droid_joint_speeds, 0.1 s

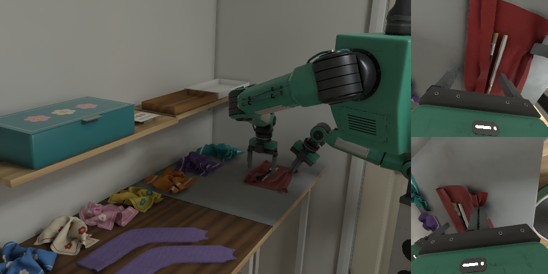R joints 0 19 -16 110 17 -74 -85, 529 -218 22, 47 16 -87, -84 -24 -49, 2. L joints 69 -6 -103 54 79 -70 -7, 610 -111 31, 0 1 -100, -95 -31 0, 97. Torso joints 739. Base. Camera -526 1200 689, 72 -63 -30, -65 -76 3

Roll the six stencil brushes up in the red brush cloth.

[0.00, 0.00, 0.00, 0.00, 0.00, 0.00, 0.00, 1.00, -0.06, -0.04, -0.01, -0.10, -0.02, 0.04, -0.04, 0.11, 0.000, 0.000, 0.000, 0.00]
